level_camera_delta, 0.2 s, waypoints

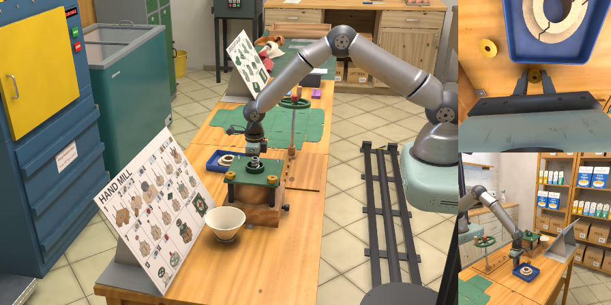R 72 837 1487, 0 100 0, 20 0 98, 27. Base. Camera 851, -1 46 89, 100 2 0

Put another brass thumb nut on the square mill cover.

R500491500500500500473
